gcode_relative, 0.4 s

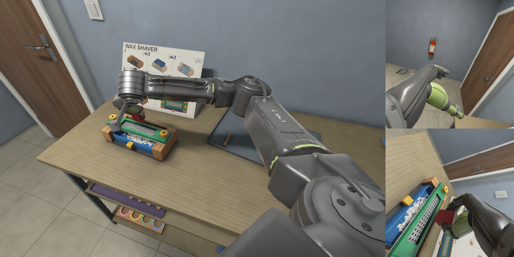R 608 -154 140, 28 -44 -85, 85 53 0, 30, tips 16 23 124, 23 67 125, 7 67 125, -10 43 56, -22 42 51. L 462 260 493, 78 -35 -52, -51 -84 -19, 96, tips 15 12 123, 21 -106 124, 4 -106 125, -13 -107 122, -28 -104 102. Base. Head -35 43. Camera 90 -45 520, 60 -41 -69, -57 -82 0

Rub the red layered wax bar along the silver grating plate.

T1 G91 G1 X-54.1 Y-77.5 Z0.8 A0.0 B-0.2 C0.6 S14.6
T2 G91 G1 X0.4 Y-1.1 Z0.1
